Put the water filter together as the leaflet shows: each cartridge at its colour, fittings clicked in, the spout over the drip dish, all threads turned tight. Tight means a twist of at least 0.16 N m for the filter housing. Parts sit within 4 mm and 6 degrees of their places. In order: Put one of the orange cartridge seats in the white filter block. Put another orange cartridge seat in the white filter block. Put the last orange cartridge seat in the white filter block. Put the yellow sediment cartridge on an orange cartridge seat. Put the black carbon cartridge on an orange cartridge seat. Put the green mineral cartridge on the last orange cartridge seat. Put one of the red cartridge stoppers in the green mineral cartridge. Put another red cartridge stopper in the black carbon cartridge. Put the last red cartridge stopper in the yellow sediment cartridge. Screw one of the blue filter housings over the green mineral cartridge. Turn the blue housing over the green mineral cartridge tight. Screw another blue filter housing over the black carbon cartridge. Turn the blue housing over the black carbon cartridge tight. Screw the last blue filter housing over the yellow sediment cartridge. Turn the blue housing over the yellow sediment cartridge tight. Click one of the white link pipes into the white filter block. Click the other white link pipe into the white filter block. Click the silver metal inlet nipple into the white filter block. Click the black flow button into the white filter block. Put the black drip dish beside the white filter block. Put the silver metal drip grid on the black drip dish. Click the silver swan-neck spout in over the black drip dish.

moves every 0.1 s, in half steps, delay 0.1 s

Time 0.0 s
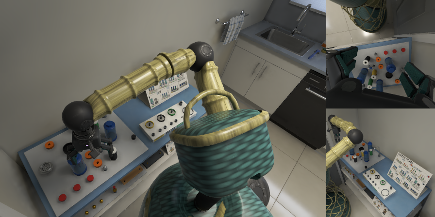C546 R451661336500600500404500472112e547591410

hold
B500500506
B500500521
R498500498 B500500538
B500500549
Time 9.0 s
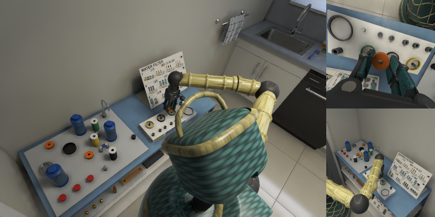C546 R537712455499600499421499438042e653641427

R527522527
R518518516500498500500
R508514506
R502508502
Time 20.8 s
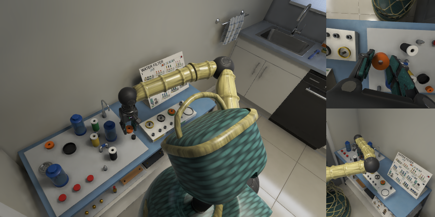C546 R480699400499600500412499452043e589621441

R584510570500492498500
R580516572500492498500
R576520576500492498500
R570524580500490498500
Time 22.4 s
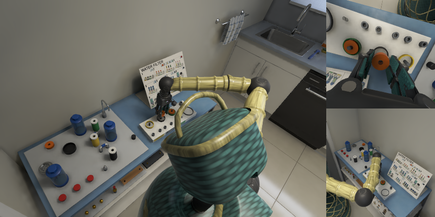C546 R524717448500600500422500438043e642640432

hold
R500498500
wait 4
R498498498
hold
hold
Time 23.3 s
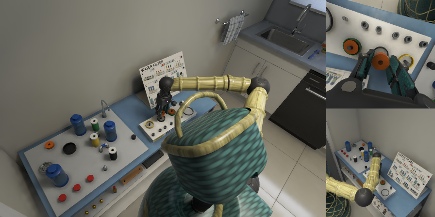C546 R524717448500600500422500438043e642640433

hold
R500508498
R502518498
R502528500
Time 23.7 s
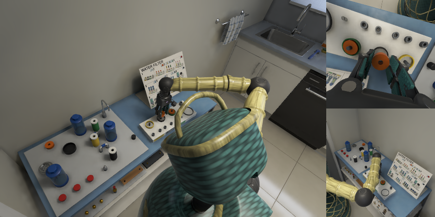C546 R524719447500600500422500438043e642641433

R500532500e496522504
R498532498e498520504
R498530498
R498522498
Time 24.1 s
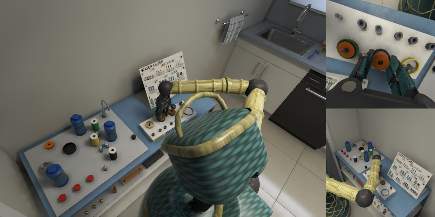C546 R524725448500600500422500438043e642644433

R498512498
hold
hold
hold
R498498498500500500517
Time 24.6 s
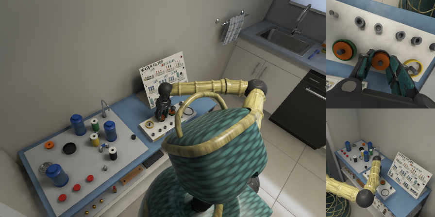C546 R524728448500600500422500438043e642645433

hold
hold
hold
R500492500
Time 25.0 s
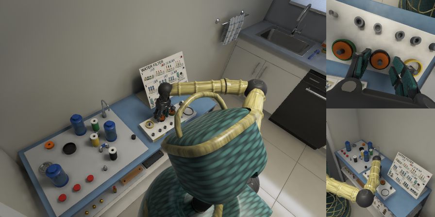C546 R524728447500600500422500438060e642645434

R498478500
R488462494
R470454487
R444452481
